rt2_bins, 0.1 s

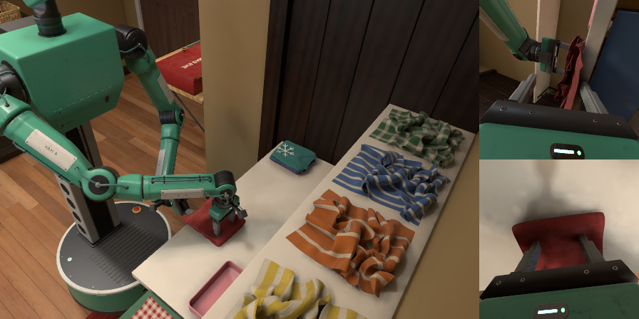R 642 119 803, -1 1 -100, 0 -100 -1, 70. L 486 121 799, 92 1 38, 38 1 -92, 80. Base. Camera 1158 -493 1812, -45 60 -66, 79 62 3

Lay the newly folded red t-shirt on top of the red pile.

0 126 128 128 128 128 128 92 128 128 129 128 128 128 69 128 128 128
